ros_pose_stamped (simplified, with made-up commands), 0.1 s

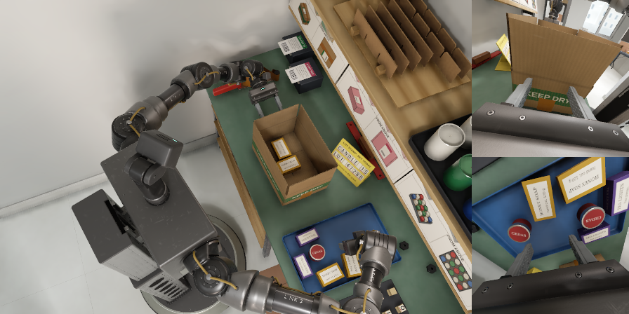R 529 -389 118, 8 23 -97, -93 36 1, 71. L 592 183 138, -18 -96 -24, -98 18 0, 70. Base. Camera 60 -424 1535, 20 35 -91, 84 -55 -3
right_pose: {position: {x: 0.5291, y: -0.3885, z: 0.1184}, orientation: {x: -0.559, y: 0.820, z: 0.074, w: 0.099}}
right_gripper: {position: 0.0707}
left_pose: {position: {x: 0.5918, y: 0.1835, z: 0.1376}, orientation: {x: 0.503, y: -0.604, z: 0.394, w: 0.476}}
left_gripper: {position: 0.0699}
base: {forward: 0.0000, left: 0.0000, turn_left: 0.000}

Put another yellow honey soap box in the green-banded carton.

right_pose: {position: {x: 0.5231, y: -0.4156, z: 0.0970}, orientation: {x: -0.547, y: 0.830, z: 0.059, w: 0.086}}
left_pose: {position: {x: 0.5917, y: 0.1834, z: 0.1374}, orientation: {x: 0.503, y: -0.604, z: 0.394, w: 0.476}}
